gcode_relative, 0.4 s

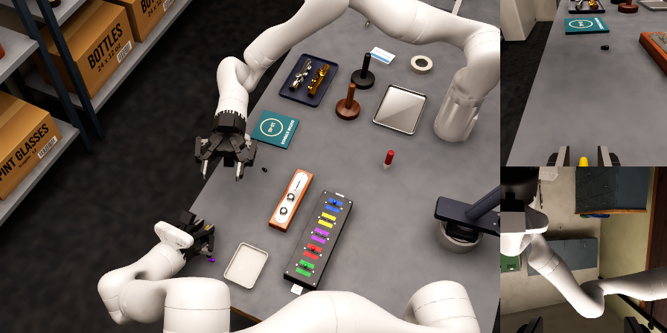R 535 152 232, -26 96 9, -97 -26 0, 63. L 580 202 29, -13 -84 -53, -99 15 0, 23. Camera 244 703 1143, 22 -53 -82, -94 -35 -2

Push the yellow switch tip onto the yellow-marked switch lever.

T1 G91 G1 X0.0 Y0.0 Z0.0 A0.0 B0.0 C0.0 S85.1
T2 G91 G1 X0.3 Y0.5 Z-5.0
